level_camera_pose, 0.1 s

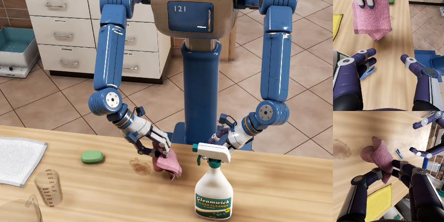R -62 985 947, 60 79 -8, 78 -61 -15, 7, tips 0 -11 144, 12 14 147, -12 12 146. L 86 1009 978, -69 71 13, 19 0 98, 54, tips 0 36 145, 12 -35 147, -12 -35 147. Camera 1113, -3 66 75, 100 5 0
R484746487560579492578439485007t500500500i500500500m500500500 L522752494431571513519500598054t500500500i500500500m500500500

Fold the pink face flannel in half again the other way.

R485746487567574491572432486000t500504498i500495498m500498499 L522752494431571513519500598055t500501500i500501500
